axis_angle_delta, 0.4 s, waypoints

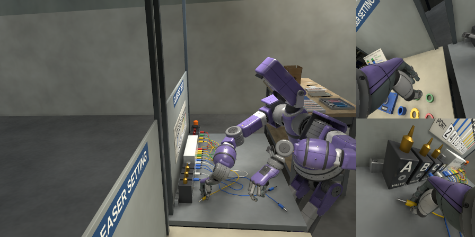R 574 1 15, 5 2 -100, 27 -96 0, 8, tips 15 34 124, 24 57 126, 6 57 125, -10 40 62. L 461 351 224, 0 0 -100, -98 -18 0, 26, tips 15 -26 124, 23 -67 126, 6 -68 125, -10 -40 66. Base. Camera 973 1218 899, -20 -93 -32, -97 23 -5

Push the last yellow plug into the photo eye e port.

right position: -0.1 -0.3 4.3; rotation: 0.26 0.75 -0.61 0.1; gripper: 0.0; thumb: 0.2 1.5 -0.4; index: -0.2 -0.9 -0.3; middle: 0.0 -0.6 -0.3; ring: 0.0 0.1 -0.5
left position: 0.0 0.0 0.0; gripper: 2.5; thumb: 0.0 0.0 0.0; index: 0.1 0.0 0.0; middle: 0.0 0.0 0.0; ring: 0.0 0.0 0.0
